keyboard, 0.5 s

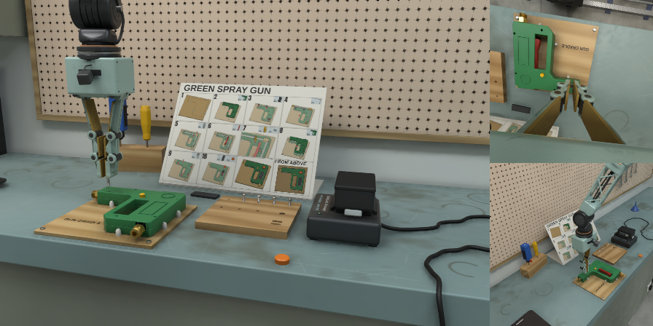R -307 250 969, 0 100 0, -97 0 26, 8. Camera 349, 0 24 97, 100 -1 0

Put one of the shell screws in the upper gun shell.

> f12 x8
